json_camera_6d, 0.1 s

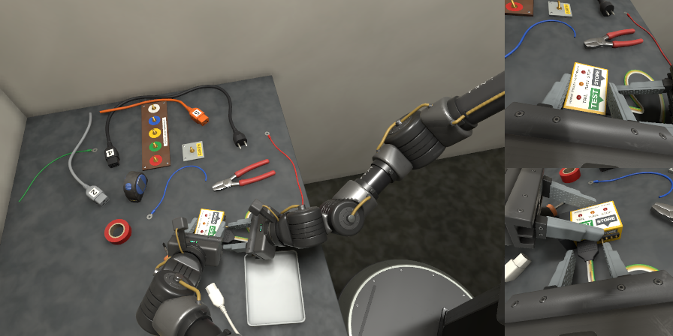R -50 166 882, -78 21 58, 17 -84 52, 46. L -107 139 883, 18 -38 91, 98 10 -15, 59. Base. Camera 849, -7 -54 -84
{"right": {"position": [-0.050, 0.166, 0.882], "rotation": [-0.597, -0.506, -0.622, 0.166, -0.837, 0.521], "gripper": 0.046}, "left": {"position": [-0.107, 0.139, 0.883], "rotation": [0.038, -0.918, -0.394, 0.983, 0.104, -0.148], "gripper": 0.059}, "base": [0.000, 0.000, 0.000]}

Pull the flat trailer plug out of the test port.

{"right": {"position": [-0.049, 0.166, 0.882], "rotation": [-0.597, -0.506, -0.622, 0.166, -0.837, 0.521], "gripper": 0.006}, "left": {"position": [-0.106, 0.139, 0.883], "rotation": [0.039, -0.918, -0.394, 0.983, 0.105, -0.147], "gripper": 0.049}, "base": [0.000, 0.000, 0.000]}
